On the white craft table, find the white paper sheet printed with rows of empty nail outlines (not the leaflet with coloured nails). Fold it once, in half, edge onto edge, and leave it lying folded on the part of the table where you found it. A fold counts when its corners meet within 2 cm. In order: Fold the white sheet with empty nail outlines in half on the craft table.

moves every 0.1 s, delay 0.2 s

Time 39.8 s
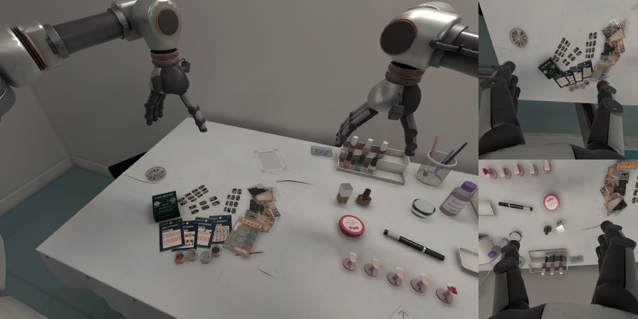C538 R578577364500600500407500536126t500425645i523574647m500574647r477574647e613531287 L458577388500600500593500464126t500576645i523426647m500426647r477426647e395532335

hold
B500501497
B500502490
B500505479
B500507468
B500509459
B499511451
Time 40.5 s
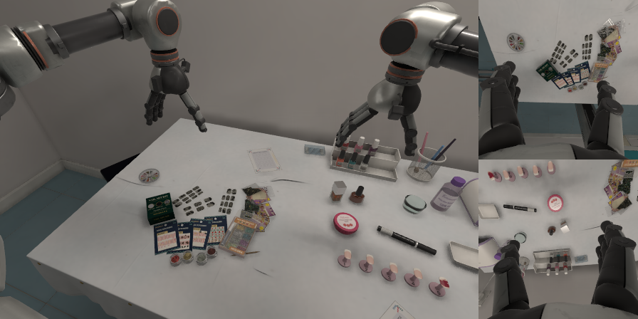C538 R578577364500600500407500536126t500425645i523574647m500574647r477574647e612531288 L458577388500600500593500464126t500576645i523426647m500426647r477426647e394532333

B498514443
B498516436
B497517431
B496517427
B495517424
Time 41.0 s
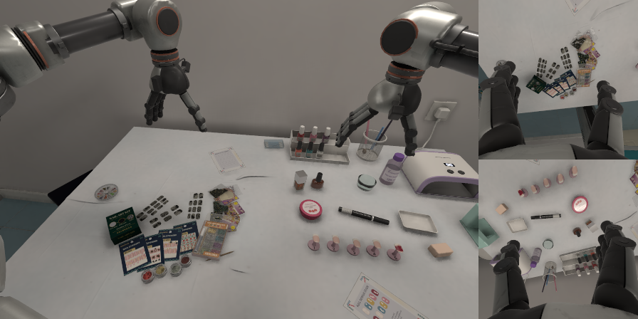C539 R578577364500600500407500536126t500425645i523574647m500574647r477574647e613531287 L458577388500600500593500464126t500576645i523426647m500426647r477426647e396532335

B493517423
B492517423
B492517425
B491515428
B491513433
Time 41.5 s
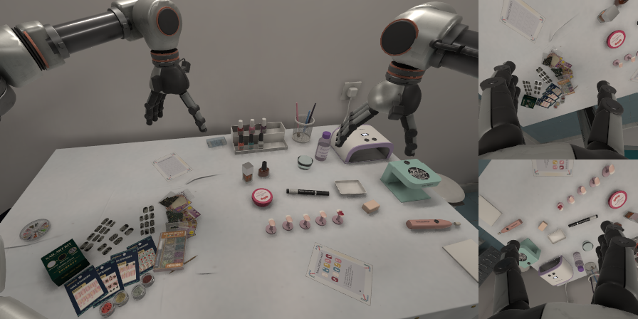C538 R578577364500600500407500536126t500425645i523574647m500574647r477574647e613531287 L458577388500600500593500464126t500576645i523426647m500426647r477426647e395532335

B491512438
B491510445
B493508453
B494506462
B495504471
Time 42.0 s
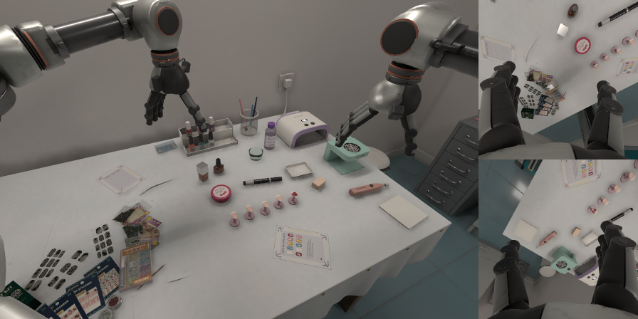C538 R578577364500600500407500536126t500425645i523574647m500574647r477574647e613531287 L458577388500600500593500464126t500576645i523426647m500426647r477426647e395532335

B497503482
B499501492
hold
hold
hold
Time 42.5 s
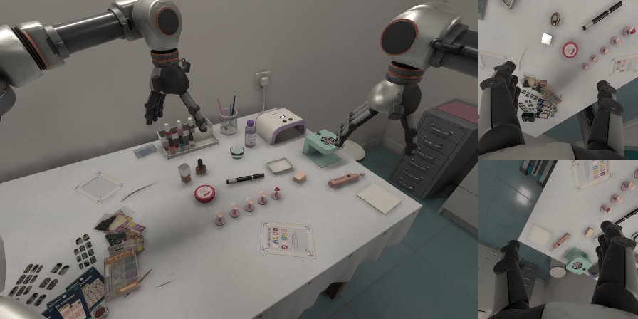C538 R578577364500600500407500536126t500425645i523574647m500574647r477574647e613531287 L458577388500600500593500464126t500576645i523426647m500426647r477426647e395532335

hold
L489500501t500498500i500502500m500502500r500502500
L475501502500501500500t500493500i500507500m500507500r500507500
L463502503500502500500t500488500i500512500m500512500r500512500
L455504504500502500500t500489500i500511500m500511500r500511500
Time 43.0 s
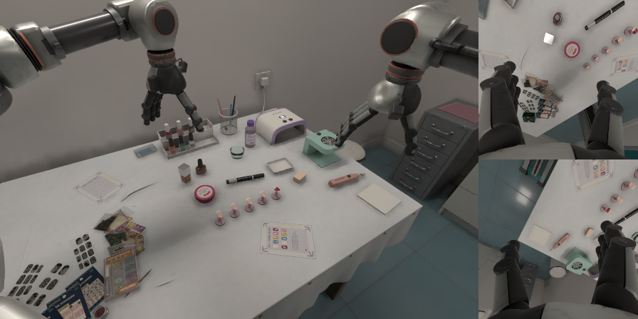C538 R578577364500600500407500536126t500425645i523574647m500574647r477574647e612531287 L452577388500600500593500464126t500573645i523429647m500429647r477429647e392533333

L453506505t500490500i500511500m500511500r500511500
L453508504500502500500t500493500i500509500m500509500r500509500
L454511504t500494500i500504500m500504500r500504500
L454513504500502501500t500494500i500504500m500504500r500504500
L455516505500502501500t500501500i500502500m500502500r500502500e483508485
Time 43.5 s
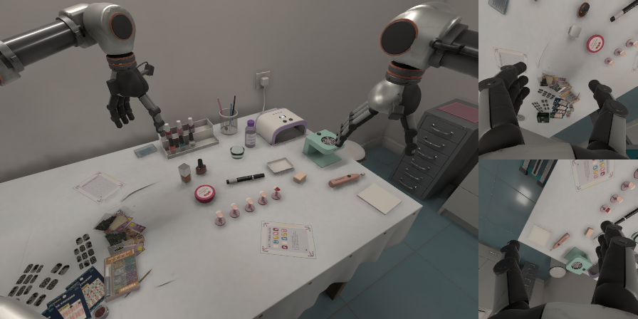C538 R578577364500600500407500536126t500425645i523574647m500574647r477574647e613531287 L427581390501600500592499461098t500560646i523444647m500444647r477444647e379539324

L456519504t500491501i500508500m500508500r500508500e484507485
L458522504500501500500t500500499i500501500m500501500r500501500
L459524504500502500500t500494500i500503500m500503500r500503500
L461528504500502501500t500500499i500497500m500497500r500497500
L464531503501502501500r500498500
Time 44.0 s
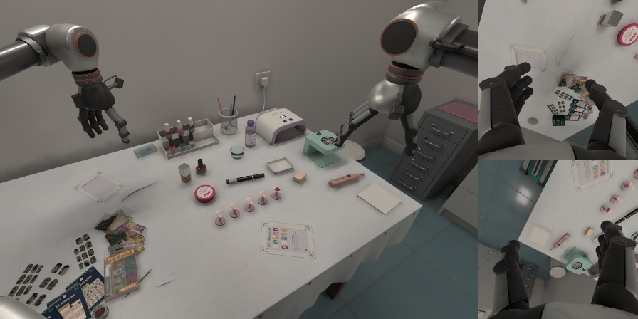C538 R578577364500600500407500536126t500425645i523574647m500574647r477574647e613531287 L403592392501600499590499457089t500555646i523448647m500448647r477448647e370544317

L466533503501502500500i500498500m500498500
L468535503500502500500
L472538503
L474539503501501500500
L478536502501502500500
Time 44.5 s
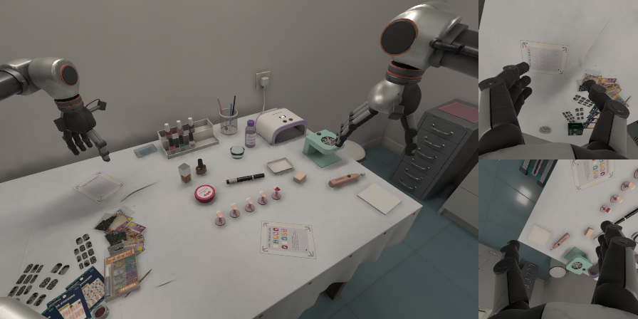C538 R578577364500600500407500536126t500425645i523574647m500574647r477574647e613531287 L384612394500600499589499454090t500555645i523447647m500447647r477447647e367551313

L483532501
L488526501
L492519501500501501500
L496510500
L499502500501500500500
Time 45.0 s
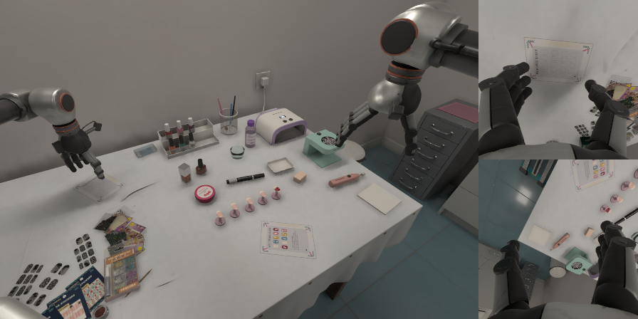C538 R578577364500600500407500536126t500425645i523574647m500574647r477574647e613531287 L376627394500600499588500452090t500555645i523447647m500447647r477447647e367554313

hold
hold
L501510501
L502520502500501500500
L502524502
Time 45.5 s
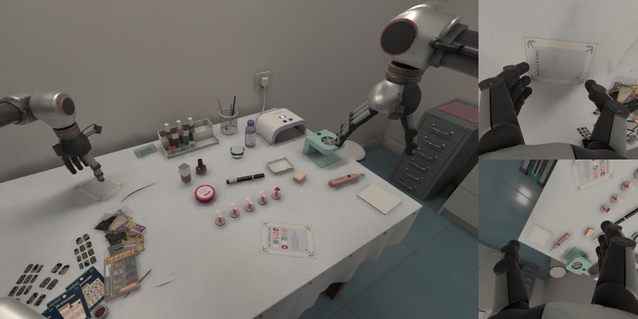C538 R578577364500600500407500536126t500425645i523574647m500574647r477574647e613531287 L375629395500600500588500452090t500555645i523447647m500447647r477447647e367555313

L501523502
L501519502e504502505
L500515500
L500510500
L500507500
